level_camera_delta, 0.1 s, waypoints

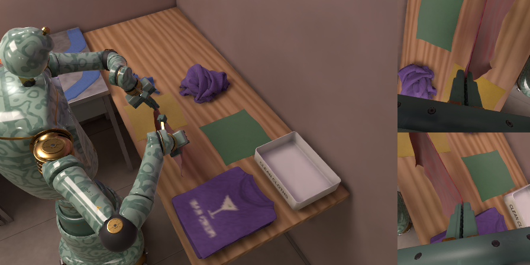R -99 921 722, 23 77 59, 88 -42 21, 2. L -208 923 921, 47 87 11, -75 47 -47, 2. Base. Camera 1984, -3 77 64, 100 3 0

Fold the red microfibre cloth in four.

R501521498496501498503 L499521501500500501503 B500500500
